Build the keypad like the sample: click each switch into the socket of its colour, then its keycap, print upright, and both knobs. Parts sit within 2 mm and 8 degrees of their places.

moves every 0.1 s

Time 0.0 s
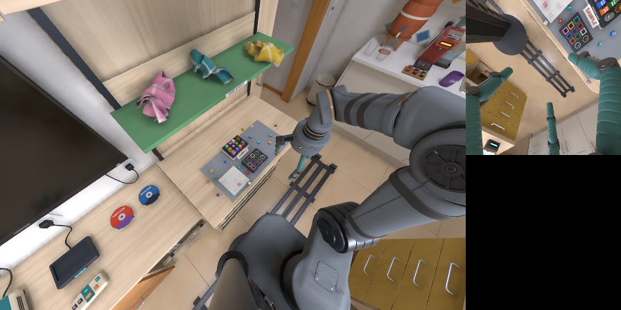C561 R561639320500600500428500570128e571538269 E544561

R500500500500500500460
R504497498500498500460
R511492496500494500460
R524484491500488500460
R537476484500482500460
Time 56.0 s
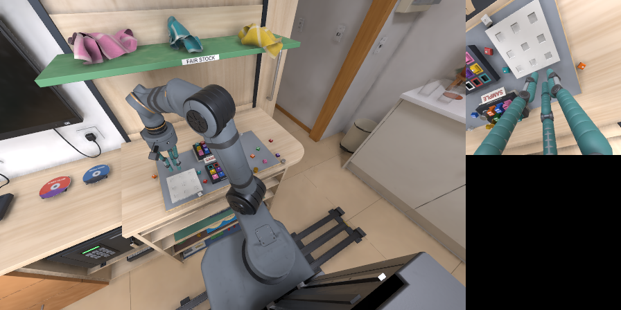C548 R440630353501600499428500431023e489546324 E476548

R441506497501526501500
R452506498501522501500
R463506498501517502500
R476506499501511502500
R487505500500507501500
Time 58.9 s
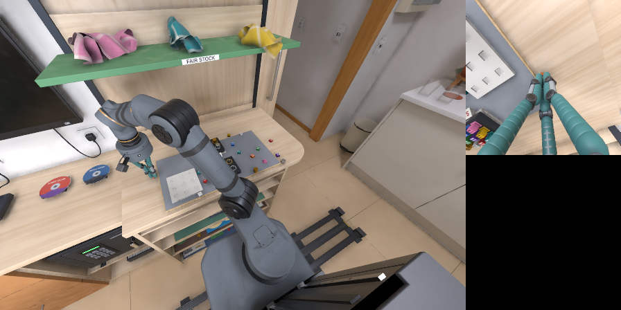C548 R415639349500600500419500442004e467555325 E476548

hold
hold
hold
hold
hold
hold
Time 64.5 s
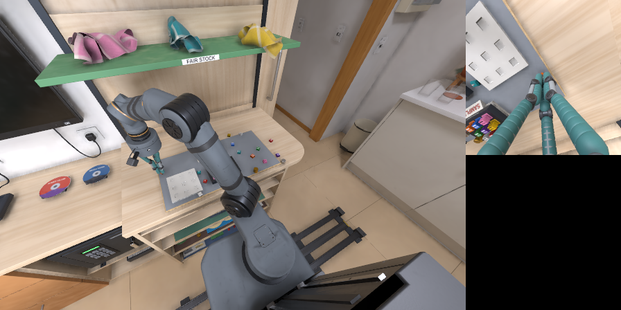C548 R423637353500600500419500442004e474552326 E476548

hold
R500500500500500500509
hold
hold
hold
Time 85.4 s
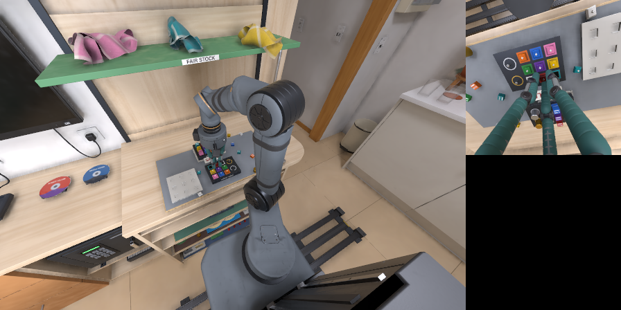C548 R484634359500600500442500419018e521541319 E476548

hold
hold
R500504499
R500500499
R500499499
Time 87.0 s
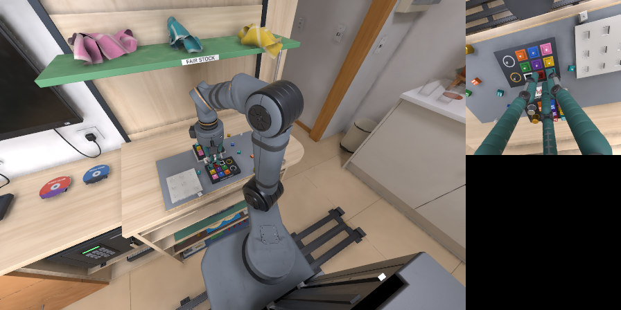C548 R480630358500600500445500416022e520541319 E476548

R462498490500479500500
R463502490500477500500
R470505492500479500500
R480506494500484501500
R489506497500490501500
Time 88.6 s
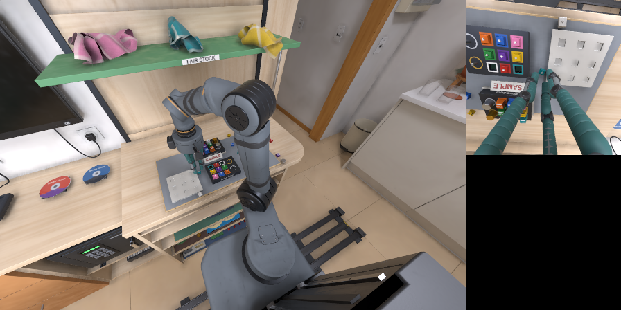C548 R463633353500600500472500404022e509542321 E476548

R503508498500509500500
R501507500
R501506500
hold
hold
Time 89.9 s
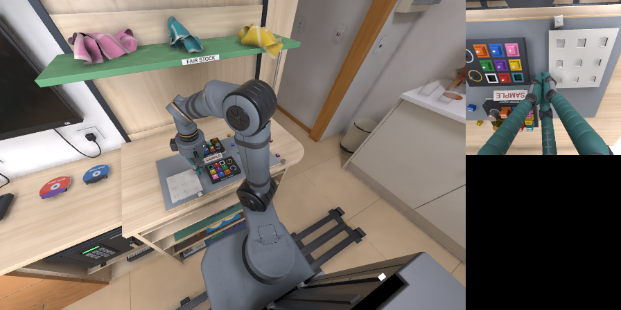C548 R465637352500600500460500408004e509542321 E476548

hold
hold
hold
R500497500
R500491500
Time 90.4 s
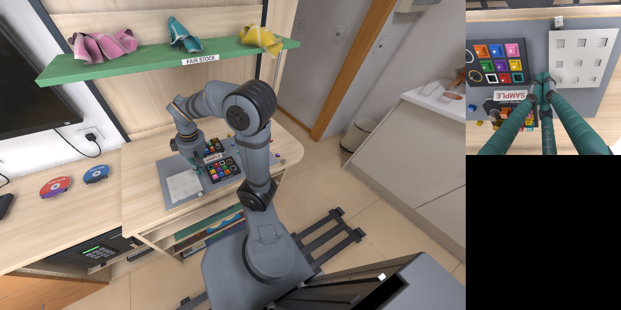C548 R465637352500600500460500408003e510542321 E476548

R491488500
R476490501
R467496509
R466500521
R476503530
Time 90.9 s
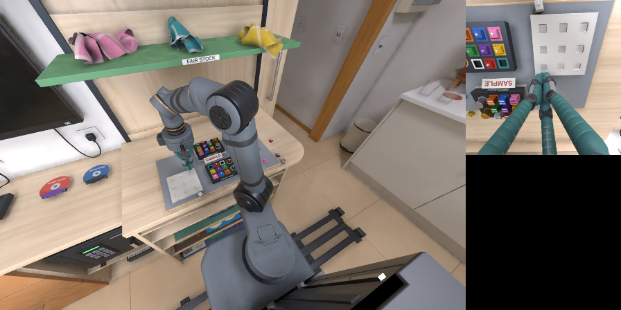C548 R453633357501600500460500408003e499545325 E476548

R489507531
R497508522
R500509510
R500507502
hold
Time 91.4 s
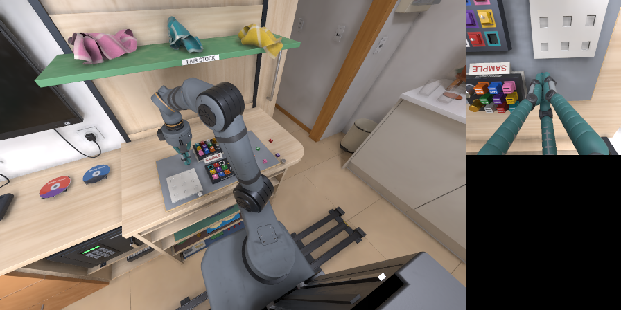C548 R449637366500600500460500408003e494548331 E476548

hold
hold
R500500500500500500510
R500500500500500500509
hold
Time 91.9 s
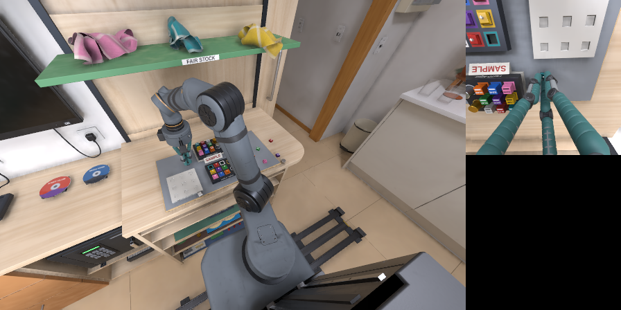C548 R449637366500600500460500408013e494548331 E476548

hold
hold
hold
R500498500
R500493500
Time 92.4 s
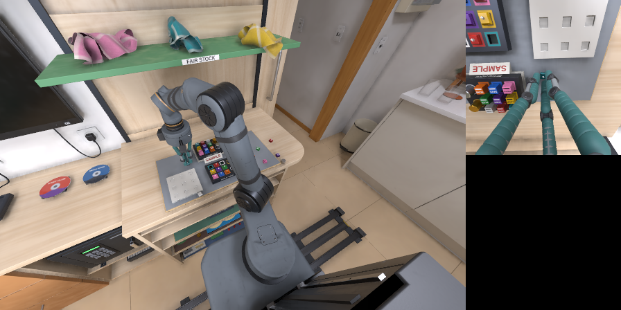C548 R449636366500600500460500408015e494547331 E476548

R498490502
R494491506
R493494507
R496498504
hold
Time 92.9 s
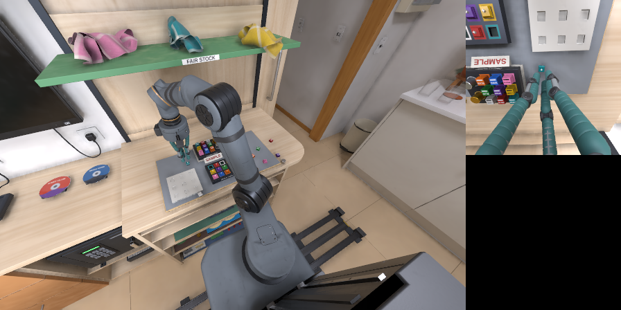C548 R447633368500600500460500408015e492548332 E476548

hold
hold
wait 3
R502501498500513500514
R504503496500527500500
R505503495500532500500e506499498
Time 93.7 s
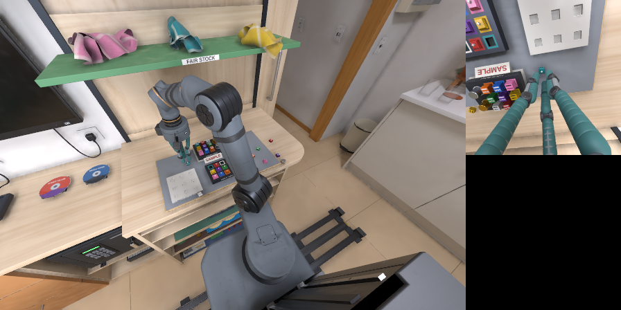C548 R448633367500600500443500418020e493548331 E476548

R505504495499530500500
R504506497499522500500
R502509498500513500500
R500509499
R500507500500501500500
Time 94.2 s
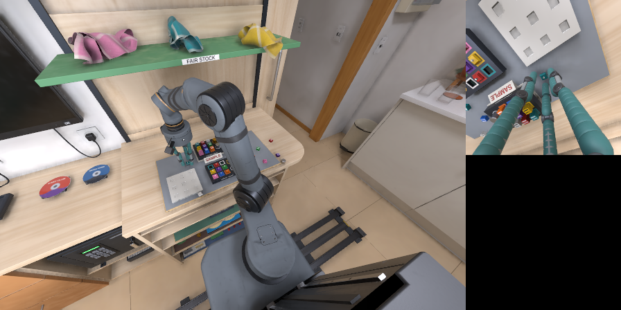C548 R450636365500600500418500442029e494547331 E476548

hold
R500501500
hold
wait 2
R500500500500500500481
hold
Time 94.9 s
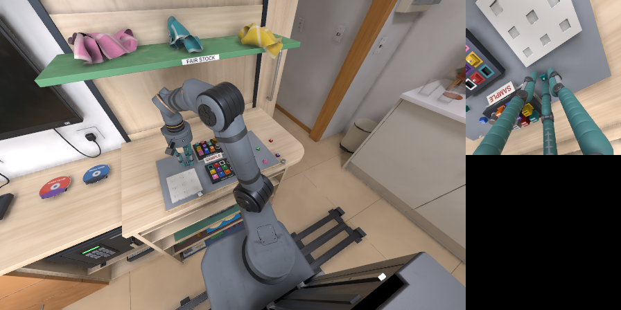C548 R450638365500600500418500442026e494548331 E476548

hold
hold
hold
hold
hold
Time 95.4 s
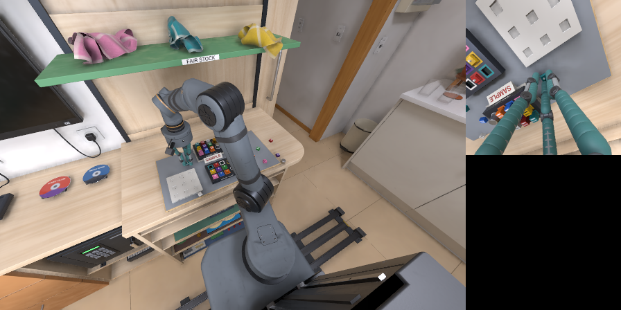C548 R450638365500600500418500442018e494548331 E476548

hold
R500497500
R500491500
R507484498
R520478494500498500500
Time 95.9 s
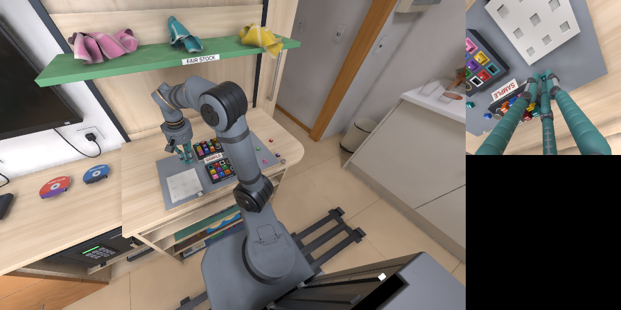C548 R452633365500600500419500442018e496547330 E476548

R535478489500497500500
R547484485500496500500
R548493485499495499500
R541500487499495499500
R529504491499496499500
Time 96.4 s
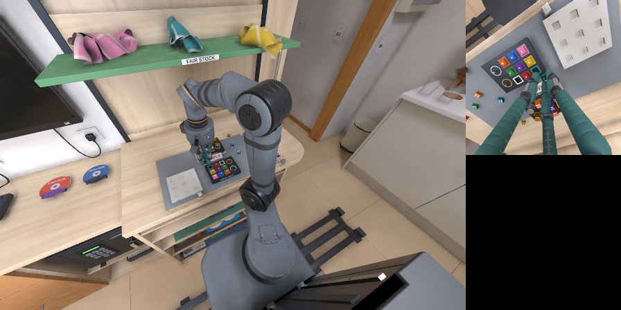C548 R474628358499600501424500436019e516542320 E476548

R518505494
R509504497
R503502499
hold
hold
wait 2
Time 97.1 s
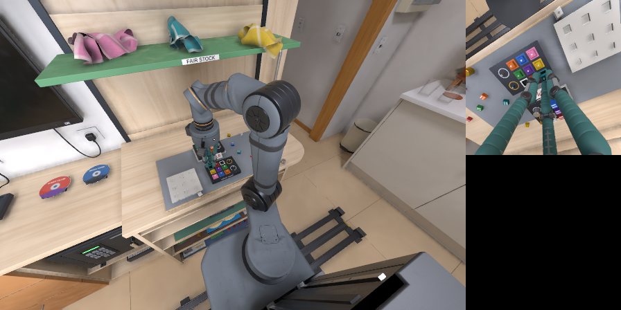C548 R478629356500600500424500435018e520541318 E476548

hold
hold
R500504500500501500500
R500507501500502500500
R499507501
R500506500
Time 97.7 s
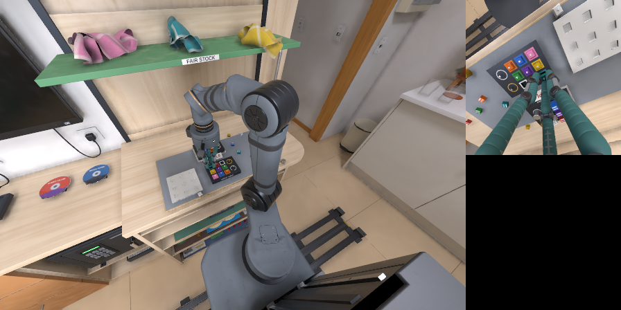C548 R478631357500600500423500436018e519541318 E476548

R500505500
R500505500
R500505500
R500505500
hold
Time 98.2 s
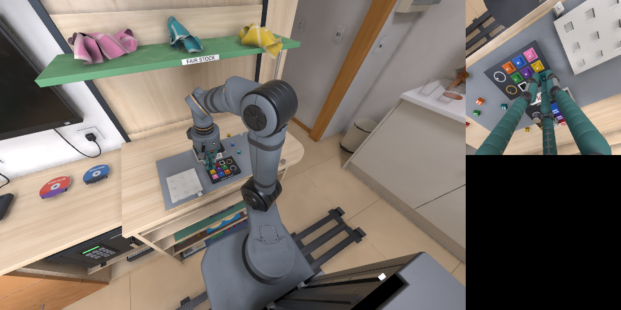C548 R478634357500600500423500436018e518541319 E476548

hold
R500506500
R500509500
hold
hold
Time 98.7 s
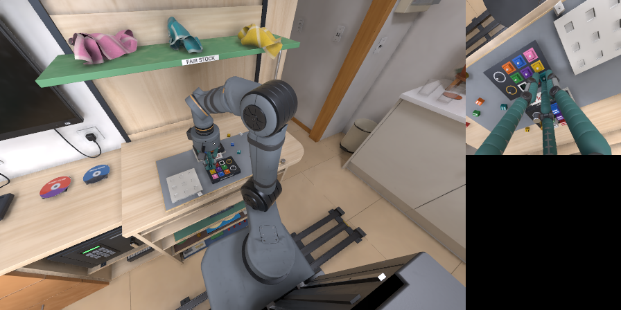C547 R477634357499600500423500436018e518541319 E476548

R500504500
R500499500
hold
R500498500
hold
hold
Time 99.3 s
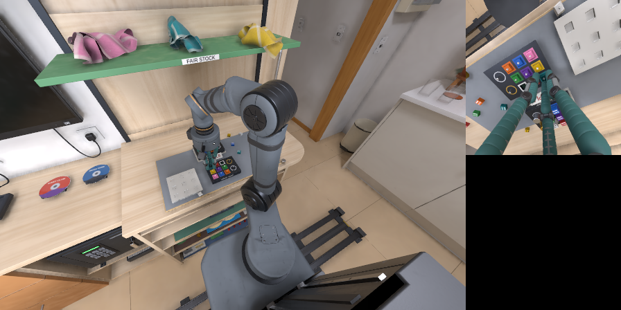C548 R478634356500600500423500436018e518541319 E476548

R500498500500500500510
R500498500500500500503
R500495500
R500492499
R498489491500505500500
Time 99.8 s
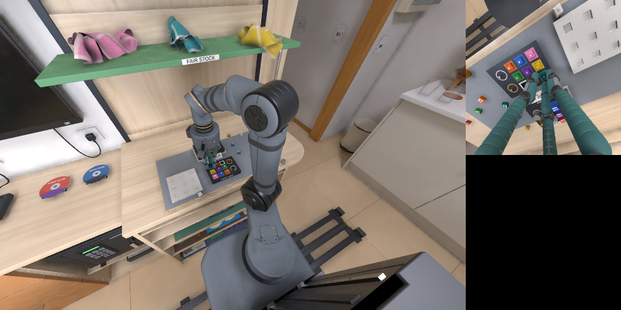C548 R478631356500600500422500437021e519541318 E476548

R494490475500513500500
R491493460500526500500
R489498452499540499500
R489502454499544499500e505501484
R491505462499540500500e507501494
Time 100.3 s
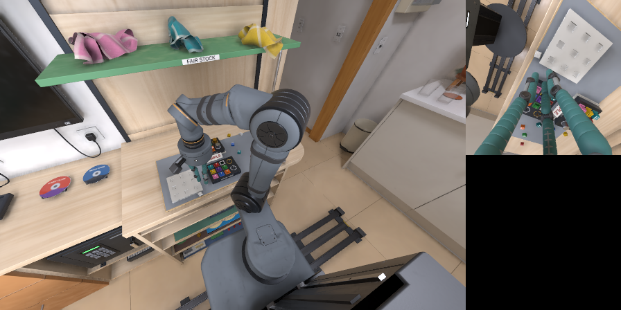C548 R472629335500600501400500493021e522542309 E476548

R495507473499531500500e506501502
R497507484499520500500e502500505
R498505493499511500500e501499504
R499503498
hold
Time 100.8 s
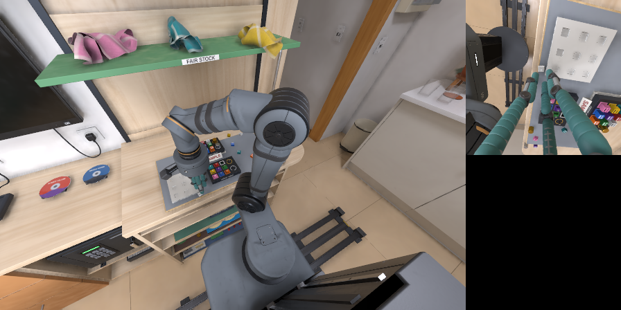C548 R471632329500600500402500520021e523542310 E476548

hold
hold
hold
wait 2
R498504495500489500491
R496508490500479500500e499499508
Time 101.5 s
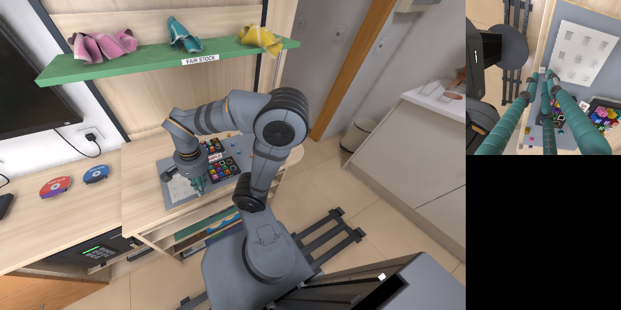C548 R470633327500600500400500508019e523541310 E476548

R496509492500482500500e498499509
R498508497500492501500e498499505
R499507499
R500505500500499500500
R500502500
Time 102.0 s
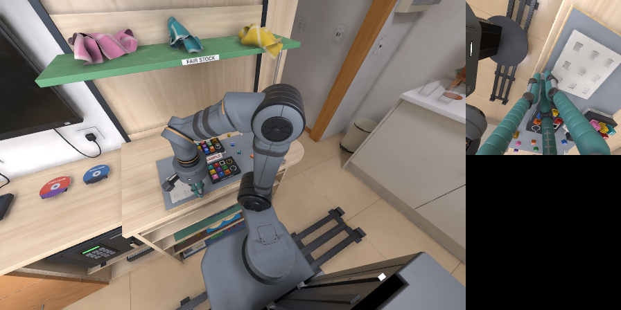C548 R470637326500600500400500496012e522541313 E476548

hold
hold
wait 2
R500501500499500500494
R500501500499500500494
R500501500500500500494
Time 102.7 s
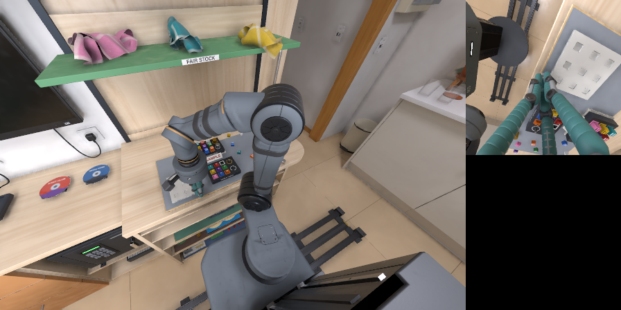C548 R469637326500600500400500496004e522541313 E476548

R500500500500500500494
R500500500500500500500
hold
hold
hold
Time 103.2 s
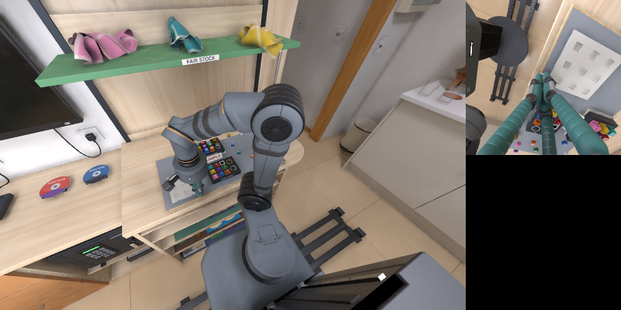C548 R469637326500600500400500496003e522541313 E476548

R500497500
R500491500
R495488509
R487489525
R479493542
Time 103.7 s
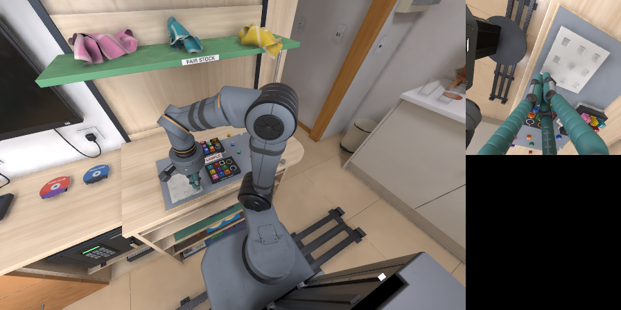C548 R466632333500600499400500496003e519541314 E476548

R473497555
R471501559
R472503556
R476505548
R481507538
